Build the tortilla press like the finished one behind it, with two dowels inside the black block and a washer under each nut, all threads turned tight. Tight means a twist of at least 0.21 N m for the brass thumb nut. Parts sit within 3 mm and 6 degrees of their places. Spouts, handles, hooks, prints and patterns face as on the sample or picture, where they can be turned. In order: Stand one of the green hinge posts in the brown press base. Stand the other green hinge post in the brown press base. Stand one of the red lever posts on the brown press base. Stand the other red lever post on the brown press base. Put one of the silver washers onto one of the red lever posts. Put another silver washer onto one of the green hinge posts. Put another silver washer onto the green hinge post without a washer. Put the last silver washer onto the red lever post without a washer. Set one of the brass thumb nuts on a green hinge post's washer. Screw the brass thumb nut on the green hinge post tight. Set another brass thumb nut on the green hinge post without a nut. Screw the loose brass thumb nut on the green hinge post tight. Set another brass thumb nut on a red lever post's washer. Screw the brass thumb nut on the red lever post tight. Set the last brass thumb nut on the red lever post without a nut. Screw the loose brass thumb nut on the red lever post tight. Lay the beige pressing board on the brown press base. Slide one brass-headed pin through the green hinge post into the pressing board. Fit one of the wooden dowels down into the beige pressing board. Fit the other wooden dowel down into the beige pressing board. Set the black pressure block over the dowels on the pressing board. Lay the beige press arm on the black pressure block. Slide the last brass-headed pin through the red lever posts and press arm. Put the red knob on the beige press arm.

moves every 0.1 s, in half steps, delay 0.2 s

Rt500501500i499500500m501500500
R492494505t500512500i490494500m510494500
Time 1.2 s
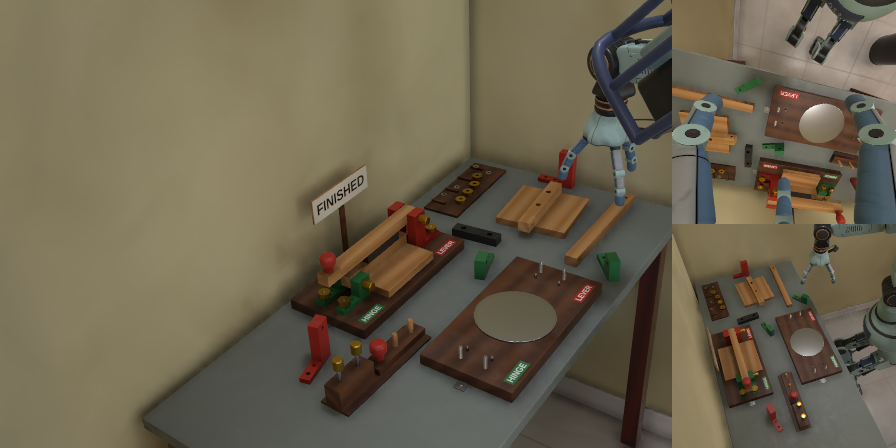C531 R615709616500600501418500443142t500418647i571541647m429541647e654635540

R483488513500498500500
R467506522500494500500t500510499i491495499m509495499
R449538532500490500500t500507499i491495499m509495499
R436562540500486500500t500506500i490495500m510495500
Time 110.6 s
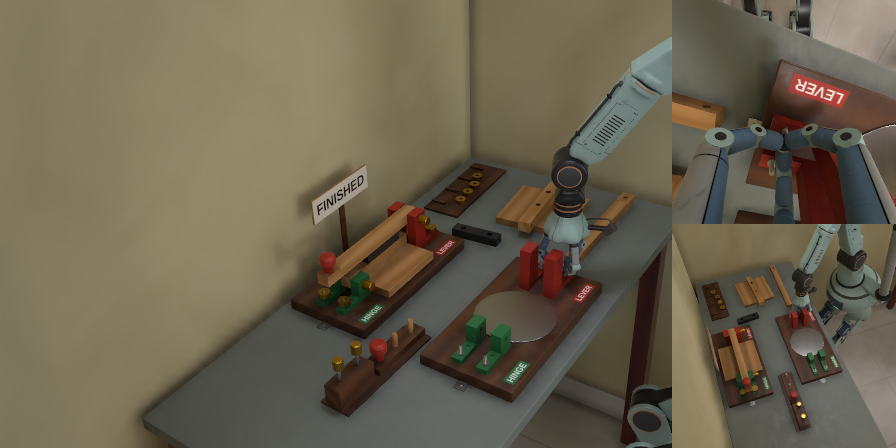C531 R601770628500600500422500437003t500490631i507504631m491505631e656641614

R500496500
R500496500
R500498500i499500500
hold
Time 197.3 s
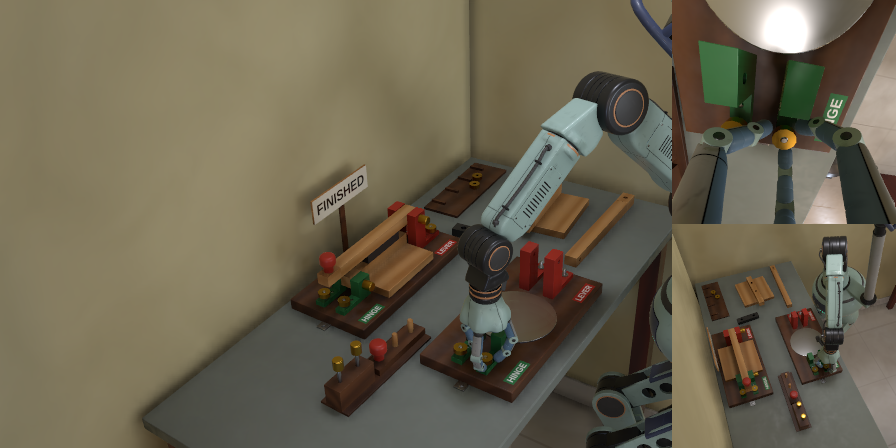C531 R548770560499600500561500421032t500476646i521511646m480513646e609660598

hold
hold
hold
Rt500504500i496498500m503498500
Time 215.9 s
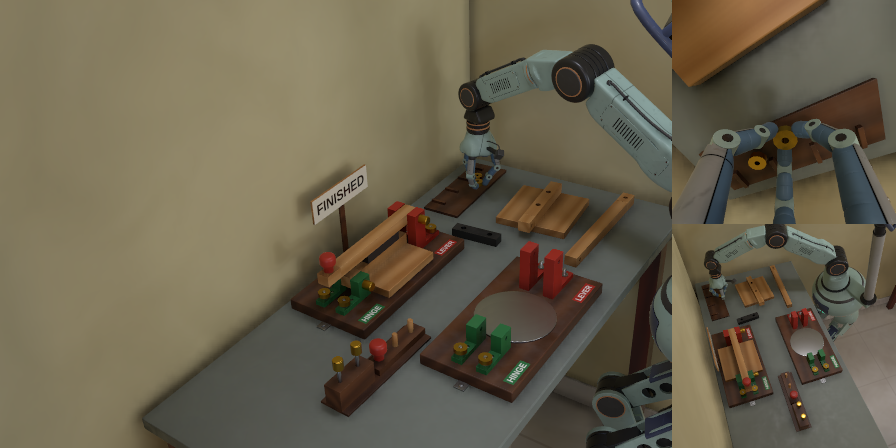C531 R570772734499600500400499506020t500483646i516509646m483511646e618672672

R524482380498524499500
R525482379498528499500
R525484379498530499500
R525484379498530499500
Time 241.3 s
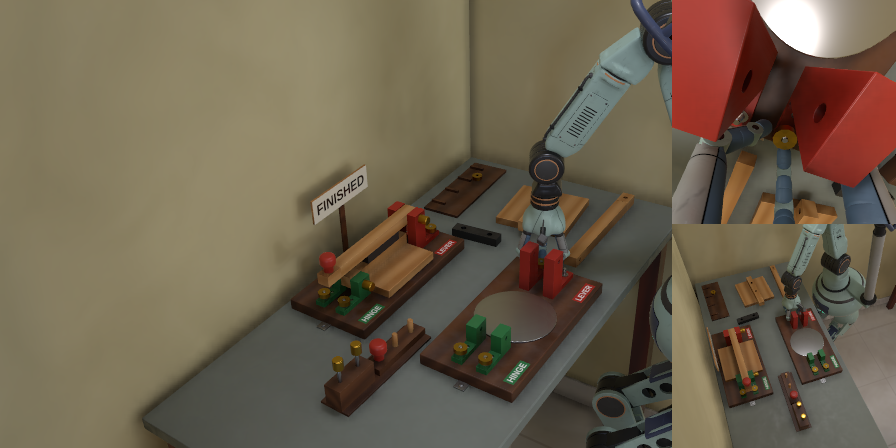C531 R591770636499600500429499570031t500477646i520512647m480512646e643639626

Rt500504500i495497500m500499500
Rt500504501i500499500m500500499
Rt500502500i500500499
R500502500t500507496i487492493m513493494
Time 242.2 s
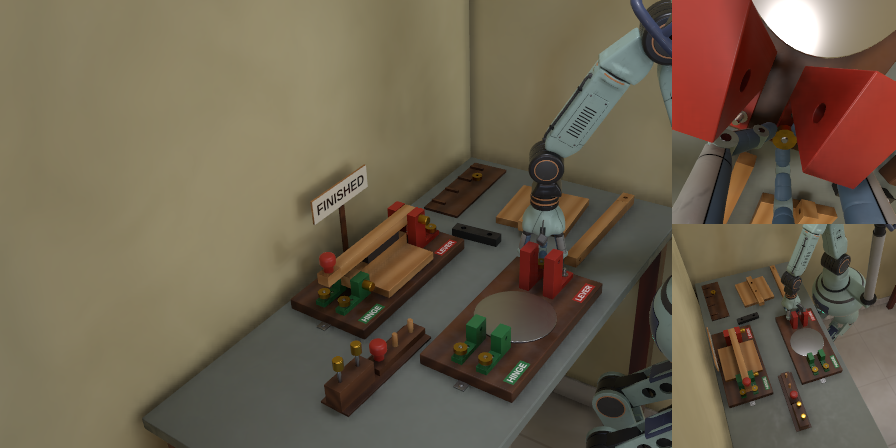C531 R590771637499600500429499570020t500483646i516509646m483508646e643639626

R500498500500510500500
R500498500500510500500
R498500499500512500500
R498500499500512500500t500516491i476487485m522489487
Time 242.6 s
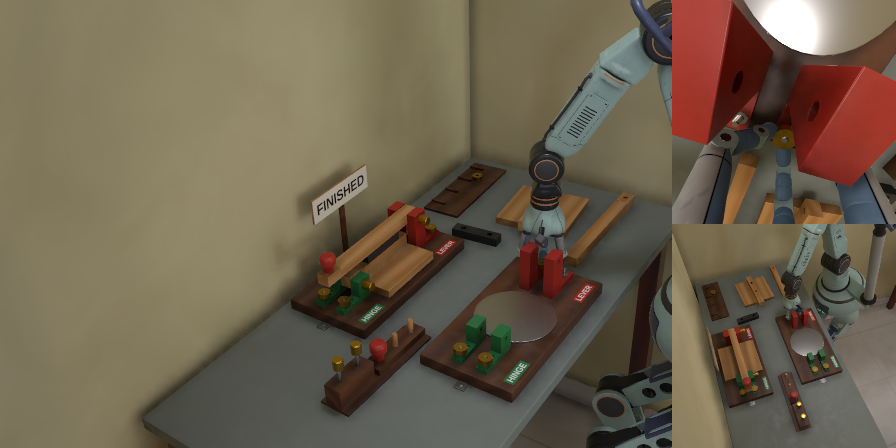C531 R591771637499600500433499575020t500483646i516509646m483509646e643639626

R498498499500510500500t500519490i473486483m524487485
R498500499500510500500t500521488i470485480m527485483
R498500499500512500500t500522487i468485478m527484481
R498498499500512500500
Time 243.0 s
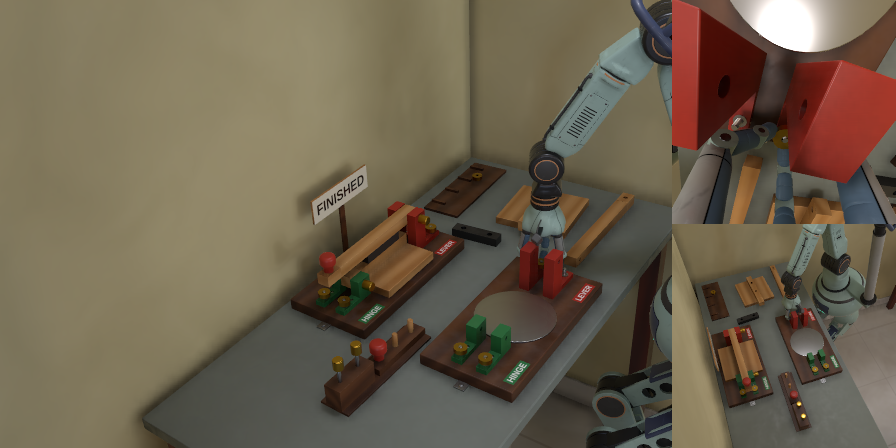C531 R591771637499600500440500580020t500483645i517508646m484510645e643639626

R498498499500512500500i468486479m526483482
R497498501500512500500
R497498501500512500500
R497500501500512500500
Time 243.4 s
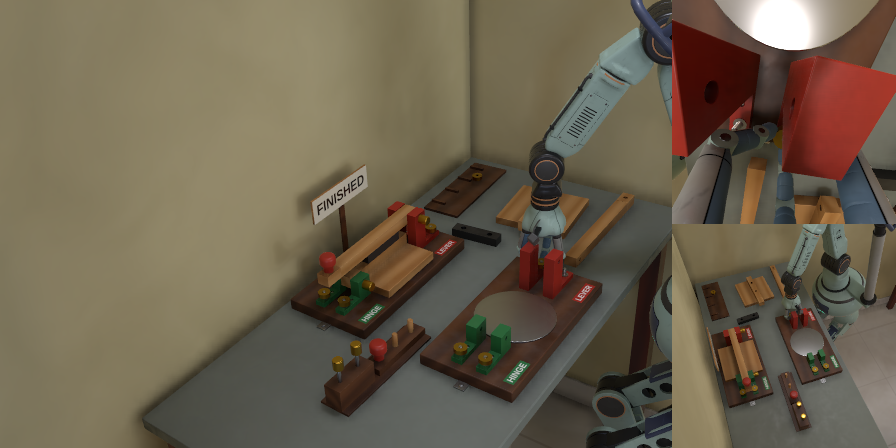C531 R591771637499600500447500585020t500483645i518507646m485511645e643639626

R497498501500512500500i467488478m524481482
R497498501500512500500
R497500501500512500500i466490478m523480482
R497498501500512500500
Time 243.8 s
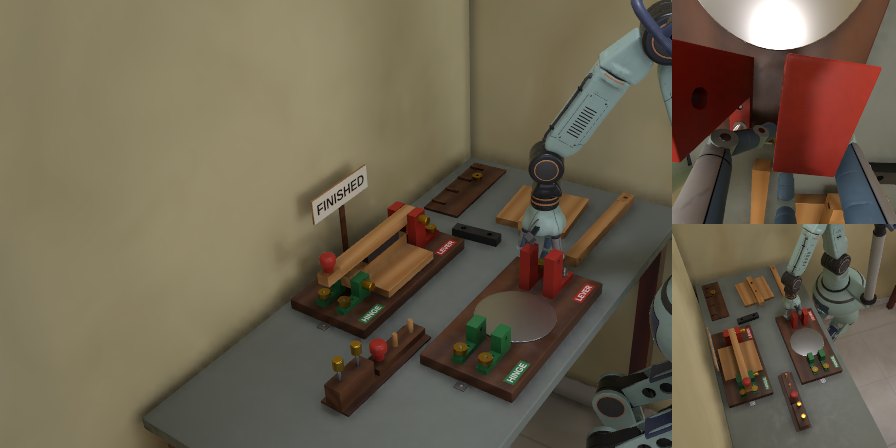C531 R591771636499600500454500589020t500483645i518506646m486512645e643639626

R497498501500512500500
R499500502501512503500i466491479m523478482
R502498501502512501500
R502498501500512500500t501521488i467493480m524477481
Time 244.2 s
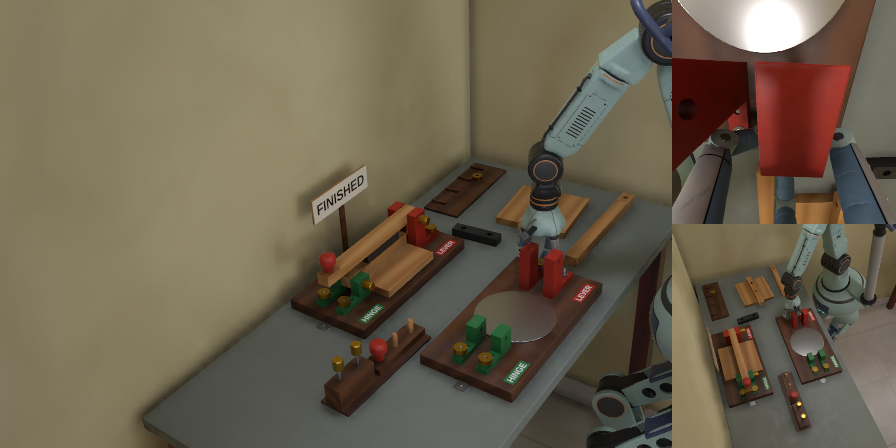C531 R590771636498600500462500593019t500483645i516505646m485512646e643639626

R502500501498508499500
Rt501521488i466495480m523475481
R502498501500502500500
hold
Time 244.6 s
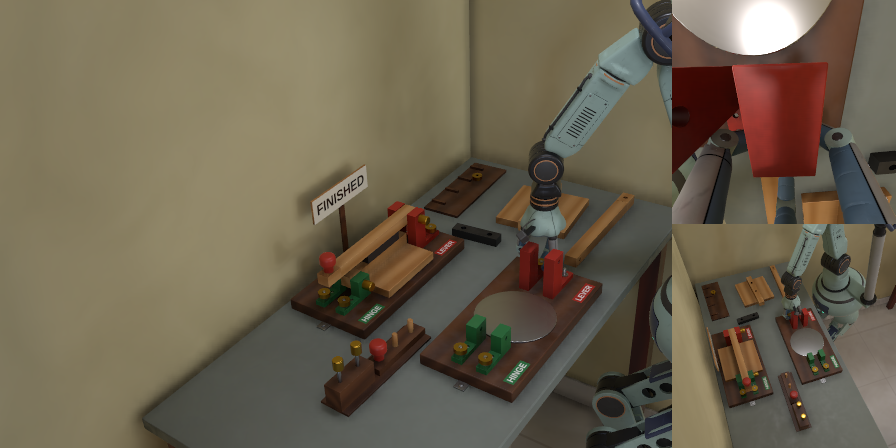C531 R590771636499600500467500594019t500484645i516505646m485513646e643639626

Ri465496479m522474480
hold
Rt501521488i465497479m522473480
hold
Rt501521488i465498479m522472480
Rt500511495i480498491m514487492
Rt500501500i500499500m501500500
Rt500498500i502501500m499502500
Rt500496500i503502500m497502500
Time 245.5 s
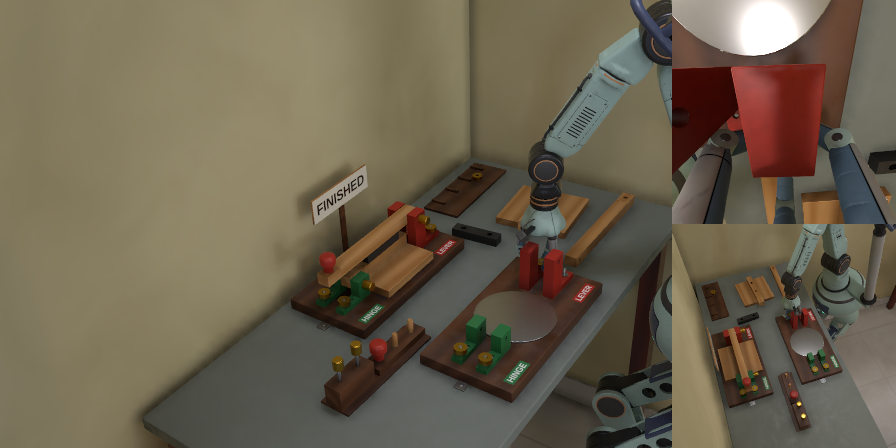C531 R590771636499600500467500595020t500483645i516505646m484512646e643639626

Rt500496499i502503499m496501499
Rm497501500
Rt500499500m499500500
Ri502503500m499499500
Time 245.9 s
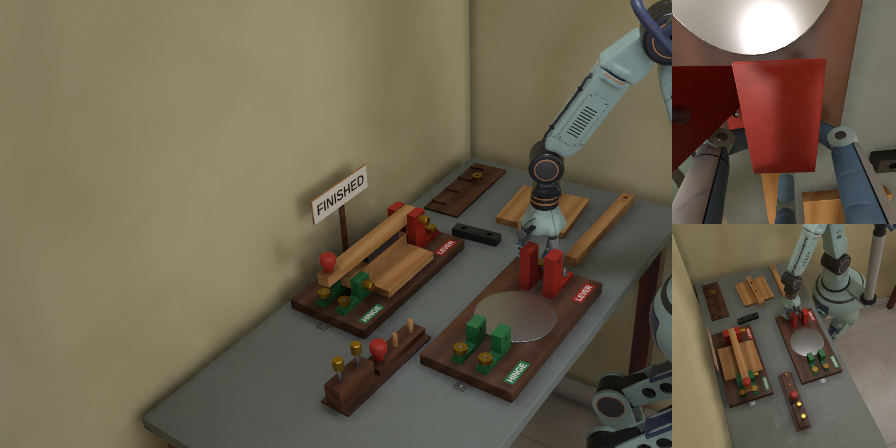C531 R590770636499600500468500595028t500479645i520507646m481514646e643639626

R499488502t500498501i502504500
R498466503i501504501m498499500
R497456524500502500500t500498501m498499501
R491460556500506500500
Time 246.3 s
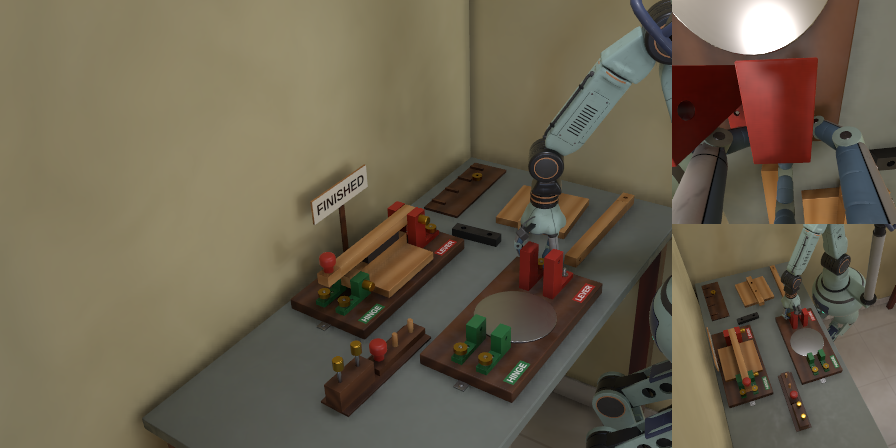C531 R590767637499600500468500595032t500477646i522511646m480514646e646638626

R487476587500510500500i500501500
R483494608500516500500t500499500
R481506619501522498500
R480510620503524499500
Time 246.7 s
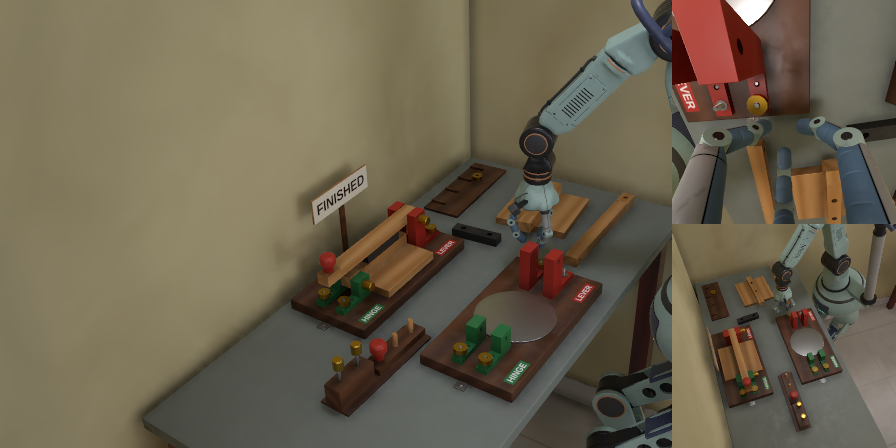C531 R587761654498600499476500597034t500476646i522512647m478513647e645639628

R481510623503526499500
R482508621503530499500
R482508621502532501500
R482508621502532501500
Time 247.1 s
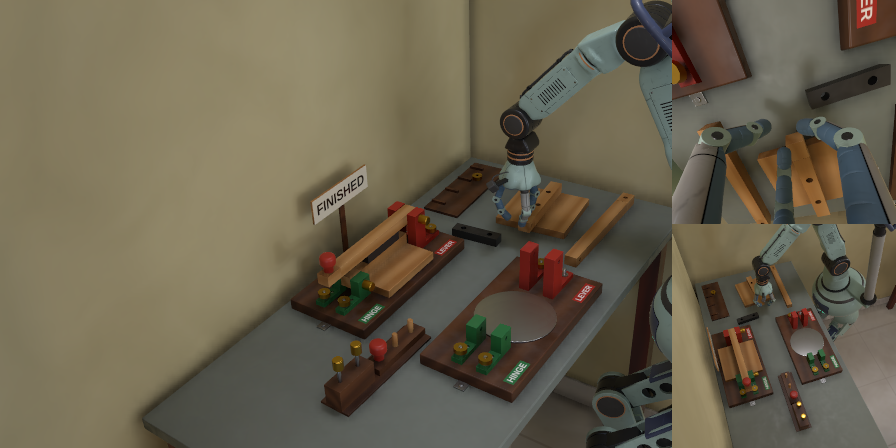C531 R583763681499600500495500600034t500475646i522512647m478513647e635644639

R481510623503532499500
R480510620503532499500
R480508620502532501500
R480508620502532501500
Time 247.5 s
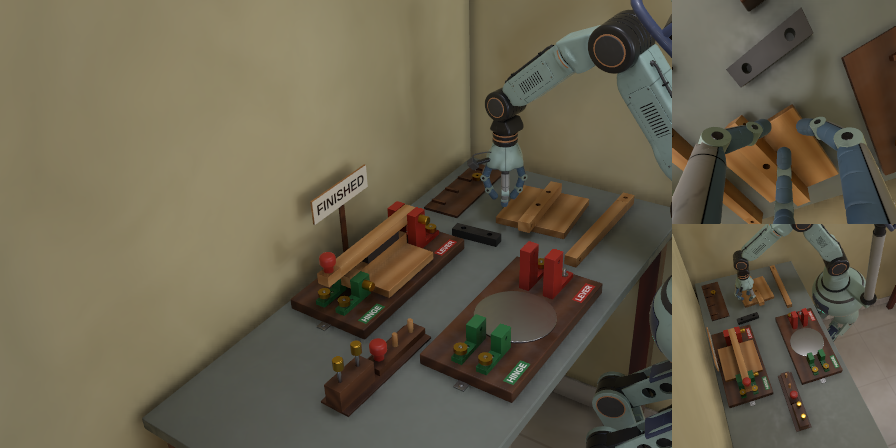C531 R579764707499600500520500598034t500475646i522512647m478513647e627654654

R481508619503528499500
R482508614503524499500
R482508607502522501500
R485508595502518501500
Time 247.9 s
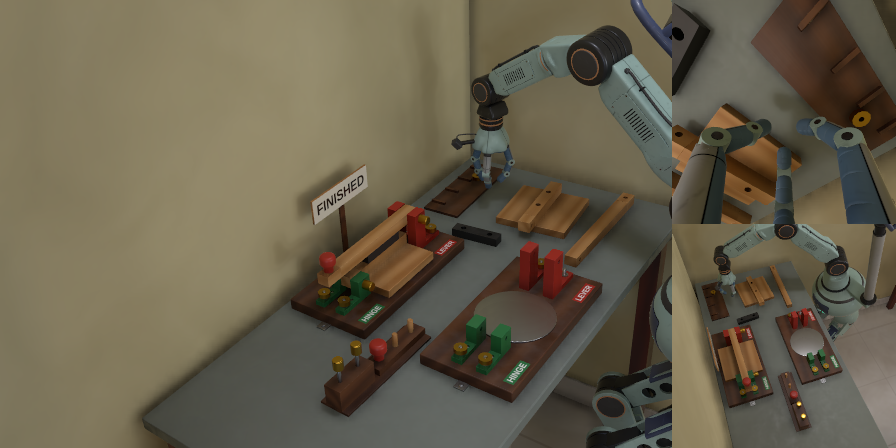C531 R575766734499600500540500591034t500475646i522512647m478513647e622668670

R488510582502512501500
R488510571502510501500
R490516553
R493526529500502500500
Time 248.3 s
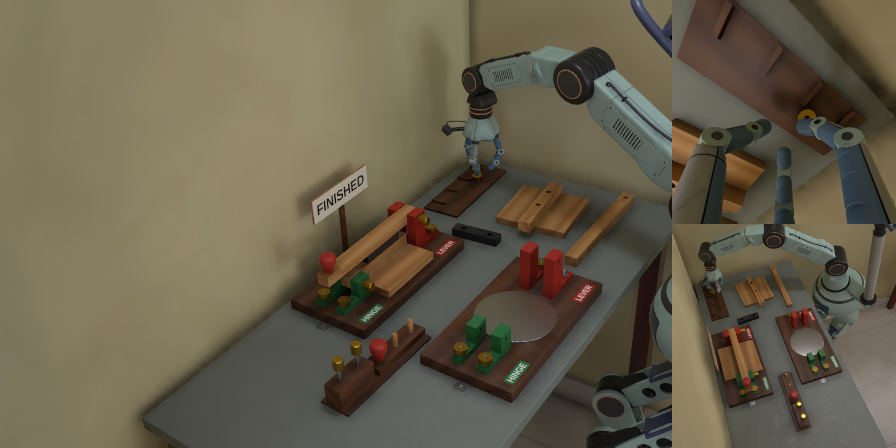C531 R571767753499600500550500586034t500475646i522512647m478513647e619684683

R498526515
R498516506
hold
hold
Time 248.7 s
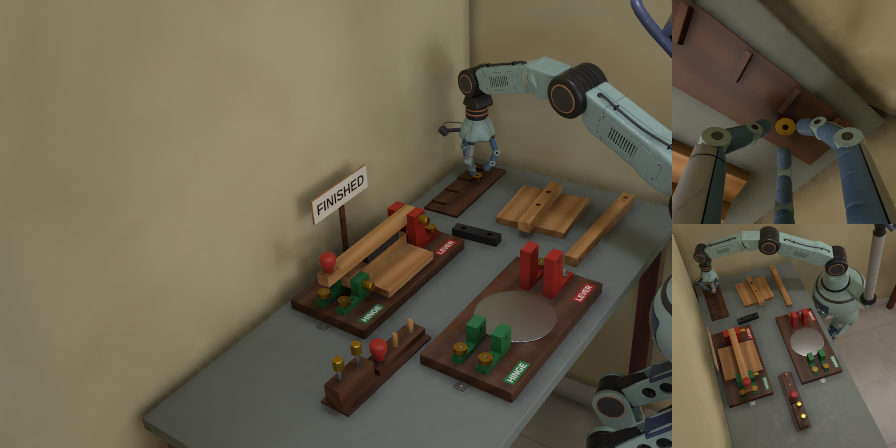C531 R571772757499600500551501586034t500475646i522512647m478513647e618692686

hold
hold
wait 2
R500514500
R502528501503500499500
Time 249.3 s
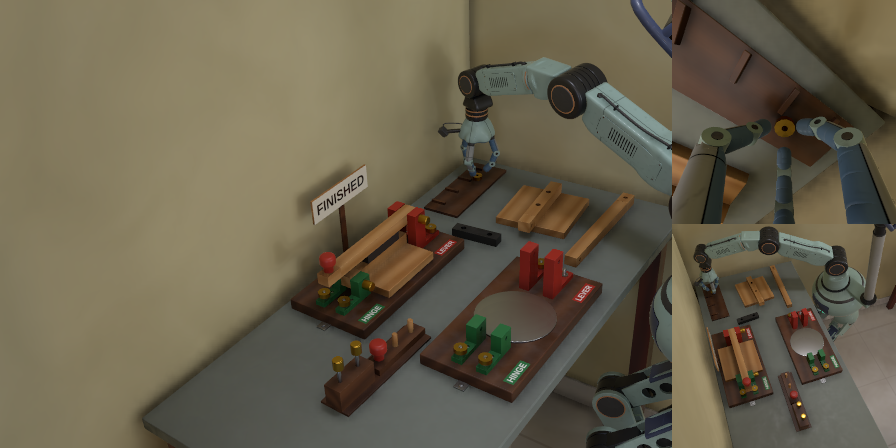C531 R570772757499600500551500586034t500475646i522512647m478513647e618692686

R502530501
R501522498
R500512500
hold
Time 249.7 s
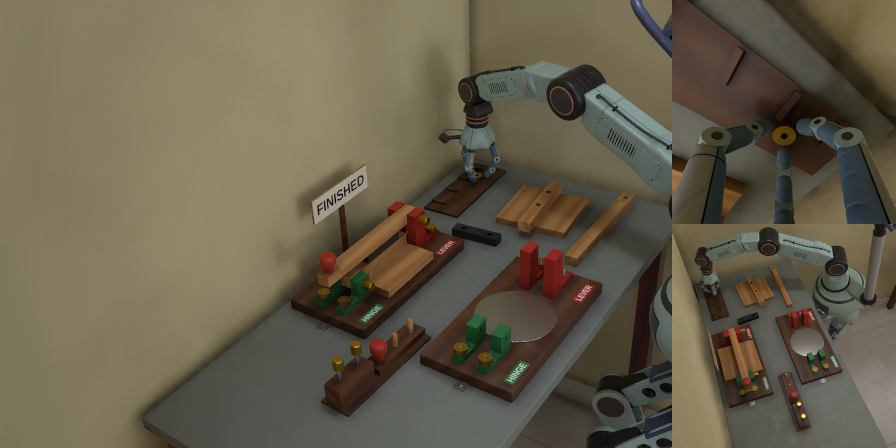C531 R571778757499600501551499586034t500475646i522512647m478513647e618693687

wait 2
Rt500504500i496498500m505497500
hold
Rt500504500i496498500m505497499
Rt500504500i496498500m505497499
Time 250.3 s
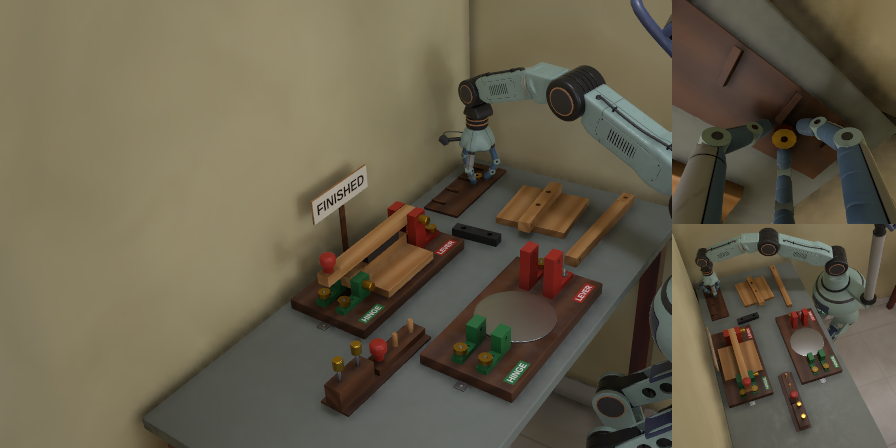C531 R571778757499600501551499586030t500477646i520512647m480512647e618693687

Rt500504500i496498500m505497500
Rt500501500i499499500m501499500
Rt500504498i493496496m507496496
Rt500509495i486493492m513492492
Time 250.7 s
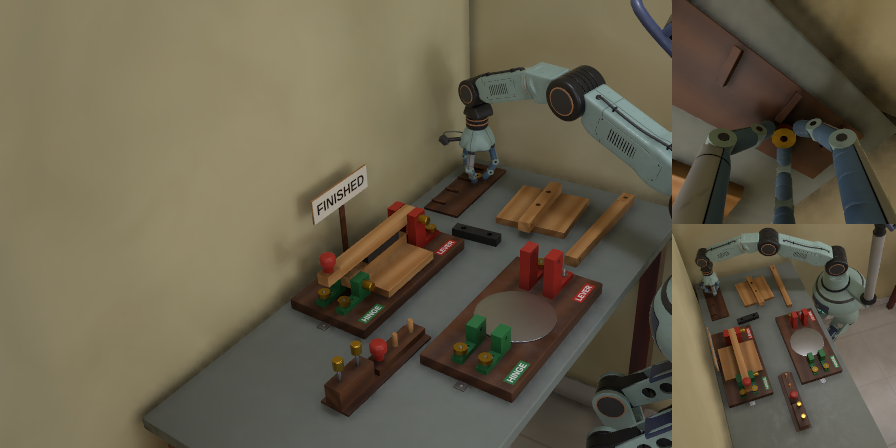C531 R571778757499600501551499586024t500480647i518510647m483510648e618693687

Rt500513494i483491491m517490490
Rm516491491
R501490498i485491492
R503472495
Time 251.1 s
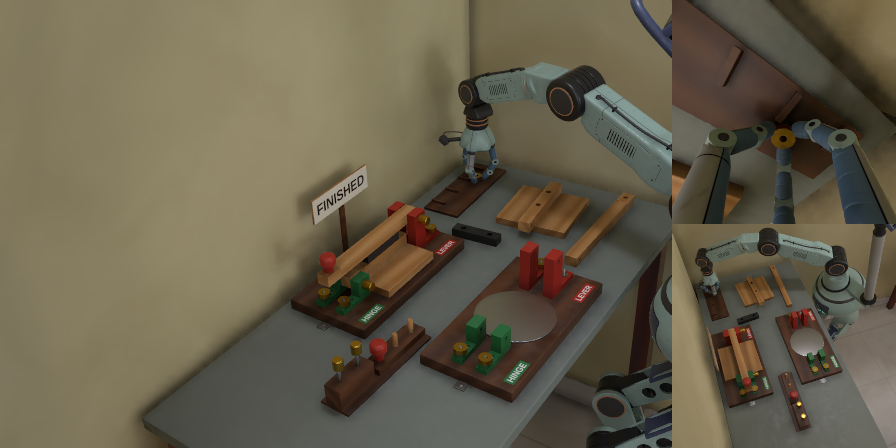C531 R571778757499600501551499586021t500481646i516509646m485509646e618693687

R513456483
R524448466
R529448459
R527456461
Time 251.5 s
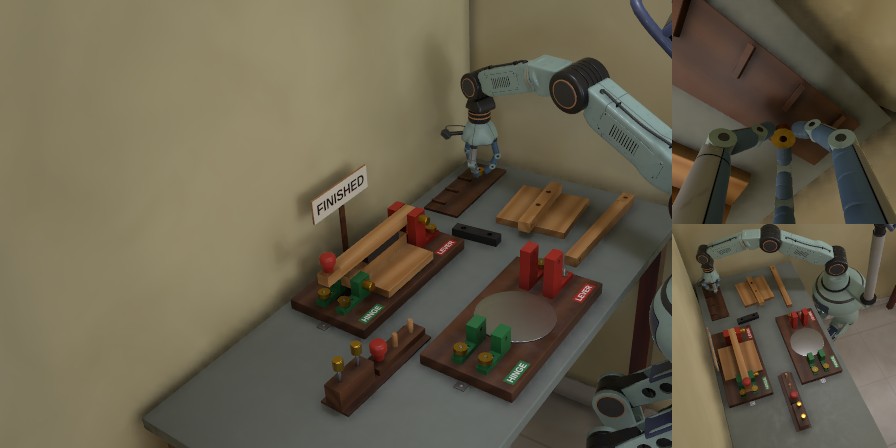C531 R574770753499600502551499586021t500481646i516509646m485509646e620683682

R521470471
R510486485
hold
Ri486491492m514490491
